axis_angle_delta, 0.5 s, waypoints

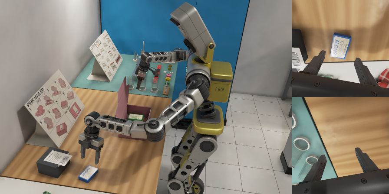R 416 -265 120, 21 0 -98, 0 100 0, 70. L 523 458 97, 6 20 -98, -95 32 0, 70. Base. Camera 122 1460 1099, 12 -84 -52, -99 -16 3

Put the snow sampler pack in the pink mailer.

right position: 0.0 0.0 0.0
left position: 0.7 1.5 -7.8; rotation: 0.06 -0.03 1.00 0.9
base: 0.0 0.0 0.0
